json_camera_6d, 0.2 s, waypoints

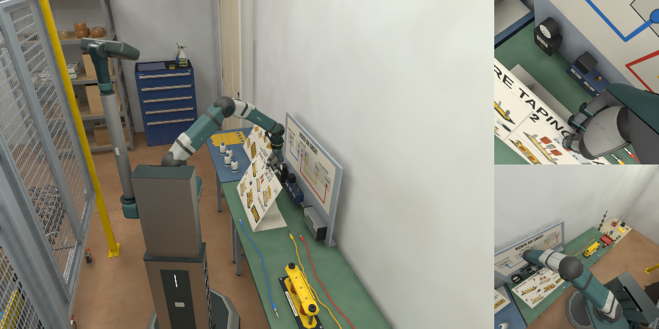R 121 19 1867, -58 76 28, 78 41 48, 0, tips 15 40 124, 24 53 126, 6 54 125. Base. Camera 1234, 0 -86 -52
{"arm": {"position": [0.121, 0.019, 1.867], "rotation": [-0.248, -0.499, 0.831, 0.775, 0.412, 0.479], "gripper": 0.000, "thumb": [0.015, 0.040, 0.124], "index": [0.024, 0.053, 0.126], "middle": [0.006, 0.054, 0.125]}, "base": [0.000, 0.000, 0.000]}

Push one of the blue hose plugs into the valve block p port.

{"arm": {"position": [0.101, 0.019, 1.867], "rotation": [-0.303, -0.490, 0.817, 0.763, 0.389, 0.516], "gripper": 0.000, "thumb": [0.016, 0.055, 0.118], "index": [0.022, 0.045, 0.123], "middle": [0.006, 0.046, 0.122]}, "base": [0.000, 0.000, 0.000]}
